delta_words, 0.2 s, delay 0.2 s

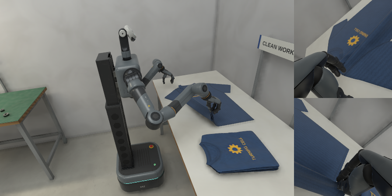R 370 727 990, -1 100 1, 99 1 14, 0, tips 15 38 123, 24 50 125, 6 51 124, -13 48 121. L 123 749 1536, -7 100 -1, -99 -7 -13, 58, tips 17 -9 124, 27 -84 125, 6 -84 125, -16 -84 121. Base. Camera 1655, -5 51 86, 99 11 0

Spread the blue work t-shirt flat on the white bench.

R up 1 near 1 tipaway 0t506534482i498479489m500490494r500500500 L up 12 close 1t500500500i500500500m500500500r500500500 B500500500
